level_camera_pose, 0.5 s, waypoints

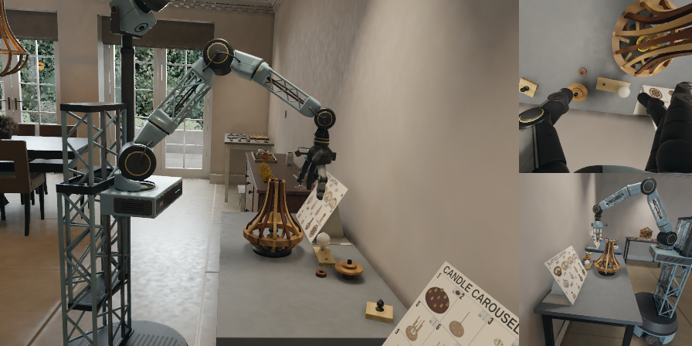R 235 363 1553, -6 100 0, -17 -1 98, 116, tips 0 -70 176, 30 119 162, 0 69 178, -30 122 159. Base. Camera 674, 1 20 98, 100 -5 0
R559591638494600500483499598116t500500500i500500500m500500500r500500500 B500500500

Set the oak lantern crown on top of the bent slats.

R584623618499600501520499598118t500499500i500503498m500501500r500503497
